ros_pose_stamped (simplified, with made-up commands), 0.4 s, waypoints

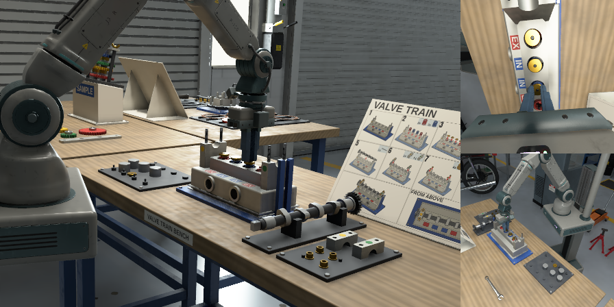R 563 132 947, -1 0 -100, 95 32 -1, 13. Base. Camera 50 -1123 1244, 34 92 -21, 94 -34 4
pose: {position: {x: 0.5626, y: 0.1318, z: 0.9474}, orientation: {x: -0.581, y: -0.814, z: 0.003, w: 0.001}}
gripper: {position: 0.0129}
base: {forward: 0.0000, left: 0.0000, turn_left: 0.000}

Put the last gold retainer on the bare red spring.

pose: {position: {x: 0.5484, y: 0.1505, z: 0.9894}, orientation: {x: -0.581, y: -0.814, z: 0.003, w: 0.001}}
base: {forward: -0.0001, left: 0.0000, turn_left: 0.000}
